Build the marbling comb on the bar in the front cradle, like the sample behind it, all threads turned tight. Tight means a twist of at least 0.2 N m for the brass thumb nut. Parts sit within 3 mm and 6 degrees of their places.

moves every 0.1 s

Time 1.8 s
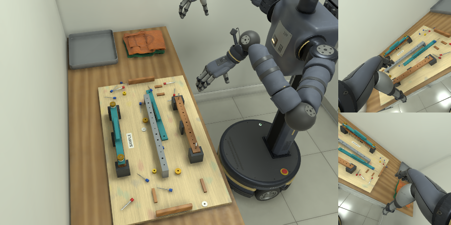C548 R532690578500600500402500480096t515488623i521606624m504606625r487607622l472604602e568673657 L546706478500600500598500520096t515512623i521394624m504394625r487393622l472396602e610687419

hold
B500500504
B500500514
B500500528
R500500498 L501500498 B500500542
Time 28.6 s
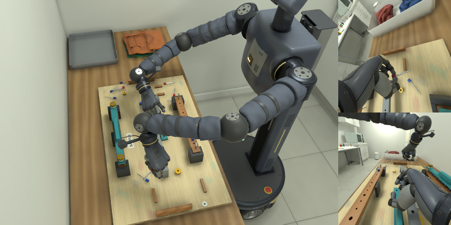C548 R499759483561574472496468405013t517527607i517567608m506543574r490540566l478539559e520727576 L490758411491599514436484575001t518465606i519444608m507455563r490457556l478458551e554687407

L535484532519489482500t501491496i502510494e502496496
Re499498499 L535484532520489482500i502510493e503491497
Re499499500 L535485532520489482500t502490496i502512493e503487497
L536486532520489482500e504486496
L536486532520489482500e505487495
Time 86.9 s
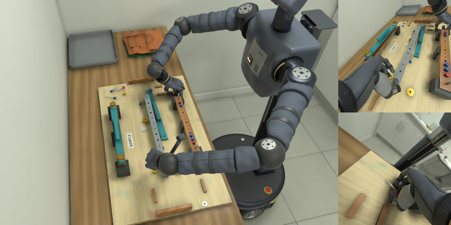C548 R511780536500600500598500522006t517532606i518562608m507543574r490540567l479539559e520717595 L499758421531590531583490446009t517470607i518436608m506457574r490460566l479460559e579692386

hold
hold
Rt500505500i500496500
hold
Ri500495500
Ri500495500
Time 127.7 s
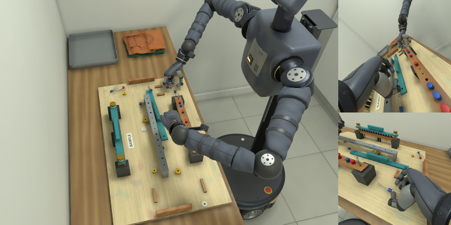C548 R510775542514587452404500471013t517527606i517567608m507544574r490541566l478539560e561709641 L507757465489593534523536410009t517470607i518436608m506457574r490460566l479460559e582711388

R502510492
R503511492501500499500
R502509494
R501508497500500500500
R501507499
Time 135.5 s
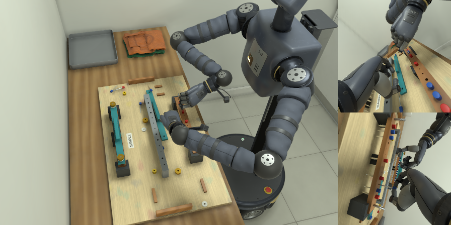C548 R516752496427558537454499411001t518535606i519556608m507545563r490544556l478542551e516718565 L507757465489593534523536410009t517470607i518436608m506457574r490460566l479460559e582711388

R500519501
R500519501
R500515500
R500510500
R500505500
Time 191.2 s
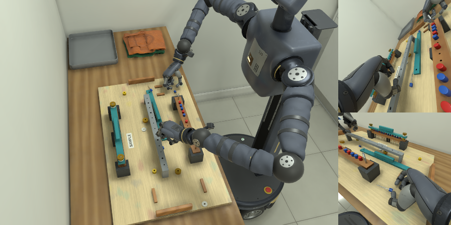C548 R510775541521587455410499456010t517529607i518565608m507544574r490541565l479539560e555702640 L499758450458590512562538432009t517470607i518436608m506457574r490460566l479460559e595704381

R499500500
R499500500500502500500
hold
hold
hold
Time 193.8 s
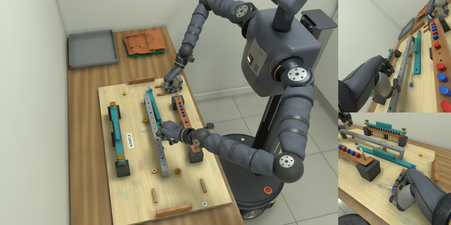C548 R511780539519587454408500461001t518534606i518556608m507544569r490541562l479540556e554707638 L499758450458590512562538432009t517470607i518436608m506457574r490460566l479460559e595704381

R500487500i501496498m500500497r500500497l500500498
R500486500
R500491500m500500497r500501497l500500498
hold
Rm500500497r500501498l500501498
hold
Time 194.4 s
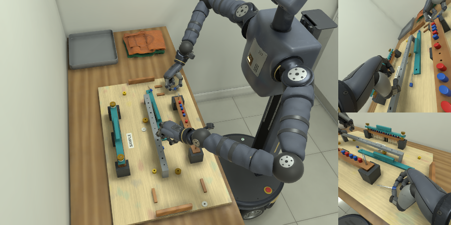C548 R511775539519587454408500461001t518534606i519557608m507544565r490542557l479540553e555704639 L499758450458590512562538432009t517470607i518436608m506457574r490460566l479460559e595704381

hold
R500494500m500501499r499501499l500501499
R499487499
R491474499501499501500
R481464495503498503500
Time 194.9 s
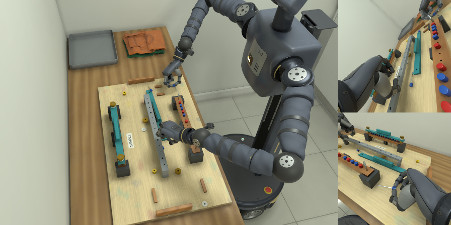C548 R508767539519587455408499460001t518534606i519557608m507545563r490542556l478541551e554702640 L499758450458590512562538432009t517470607i518436608m506457574r490460566l479460559e595704381

R472465478509496509500t501504498i501495497
R468473459516493515500t501503498
R474478446519492519500t501504498
R485479439520492520500e442517440
R500479437521492520500t500505498i501494497e443510430
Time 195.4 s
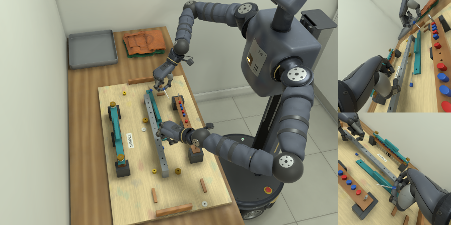C548 R496754515495599485416487447001t518534606i519556608m507545563r490542556l478541551e532709620 L499758450458590512562538432009t517470607i518436608m506457574r490460566l479460559e595704381

R513480440521492520500t500506497i501493496e450505422
R524482447521492520500t500507497i501492496e460500420
R530482455520492521500t500504498i500495497r500501499e470494420
R534483466520492521500i501496498
R535485475521492520500i501495498
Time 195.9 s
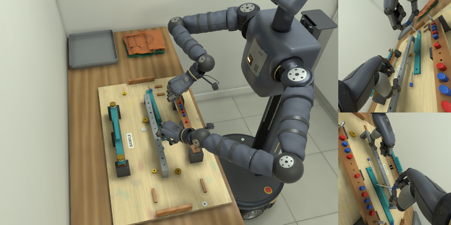C548 R507745493461591514430482431001t518534606i519556607m507545563r490543556l478541551e513707579 L499758450458590512562538432009t517470607i518436608m506457574r490460566l479460559e595704381

R532488483521492519500
R527492486521492519500t501505498i501494497
R521499483520492519500t501506497i501493496e504485442
R515506480519493518500t501507496i502492495e507478443
R508516486512496512500t500506497i501493496e507484460
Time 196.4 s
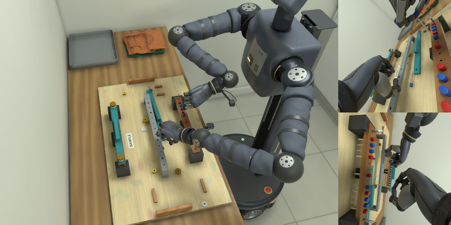C548 R519741484430561536448489416001t518534606i519556607m507545563r490543555l478541551e513699546 L499758450458590512562538432009t517470607i518436608m506457574r490460566l479460559e595704381

R502522494t500505498i501495497
R500518500501500500500t500504499i500496498
R499511502
Rt501503498
hold
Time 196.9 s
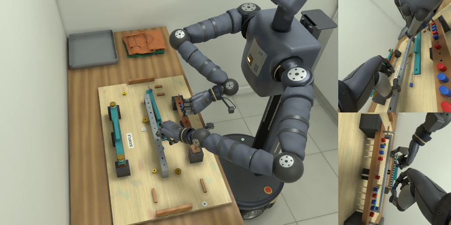C548 R519749483427557537449490415001t518534606i519556608m507545563r490543555l478541551e514700542 L499758450458590512562538432009t517470607i518436608m506457574r490460566l479460559e595704381

hold
hold
hold
R501501497502500498500
R503501495503500496500e501507500
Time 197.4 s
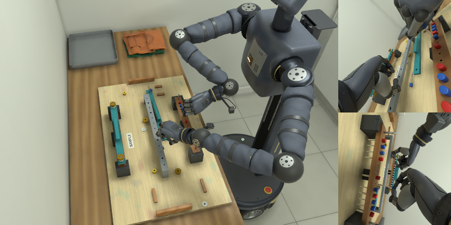C548 R519749483427557538449492415001t519534606i519556608m507545563r490543555l478541551e515700542 L499758450458590512562538432009t517470607i518436608m506457574r490460566l479460559e595704381

R503500496502499497500e501507501
hold
R499500500500500500500
hold
R500500500
hold
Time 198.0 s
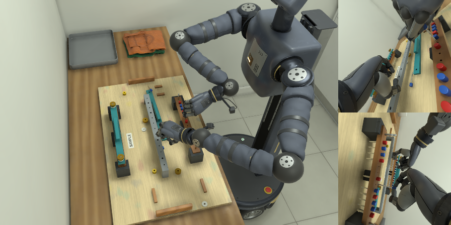C548 R520749481429558539449495414001t519534606i519556608m507545563r490543555l478541551e515702542 L499758450458590512562538432009t517470607i518436608m506457574r490460566l479460559e595704381

hold
R500500501502500501500e501503499
R500500502503500502500e501506500
R500501501
R500502500
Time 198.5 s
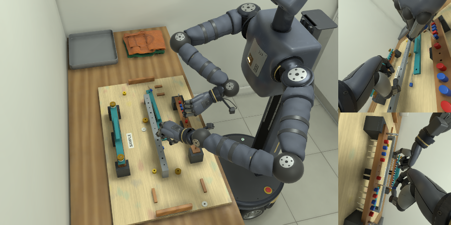C548 R520749482428556540449496414001t519534606i519556608m507545563r490543555l478541551e515704542 L499758450458590512562538432009t517470607i518436608m506457574r490460566l479460559e595704381

R500503500
R500504500t499503499
R500503500
R500502500
hold
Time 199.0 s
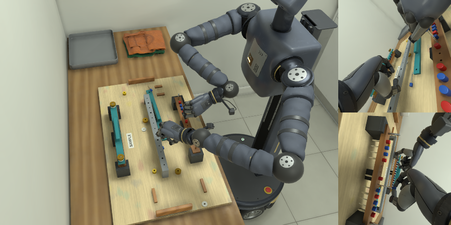C548 R520751482428556540449496414001t518534606i519556608m507545563r490543555l478541551e515704542 L499758450458590512562538432009t517470607i518436608m506457574r490460566l479460559e595704381

R500501500
hold
hold
hold
R501505501
R501510501
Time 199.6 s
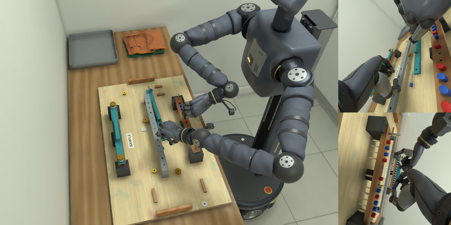C548 R520752482428556540449496414001t518534606i519556608m507545563r490543555l478541551e516705542 L499758450458590512562538432009t517470607i518436608m506457574r490460566l479460559e595704381

R500515500e503515503
R500518500e505521504
R500516501e504517504
R500512501
R500509500
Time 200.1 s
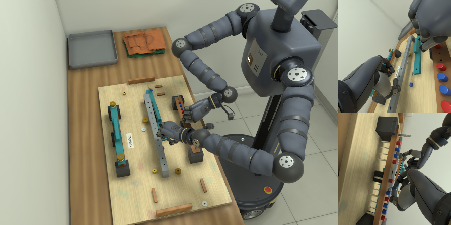C548 R520759482428556540449496414001t518534606i519556608m507545563r490543555l478541551e517713543 L499758450458590512562538432009t517470607i518436608m506457574r490460566l479460559e595704381

R500507500
R500504500
hold
hold
hold
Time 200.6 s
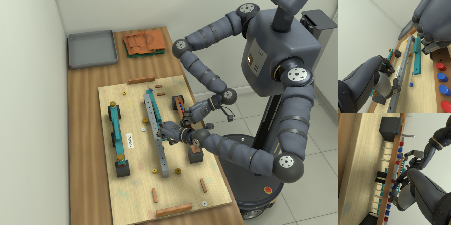C548 R520762482428556540449496414001t518534606i519556608m507545563r490543555l478541551e518714543 L499758450458590512562538432009t517470607i518436608m506457574r490460566l479460559e595704381

Rt500502499i500498499
Rt499500500i500499500
Rt500498500i500501500
Rt500496501i500503500
Rt500496500i499504499
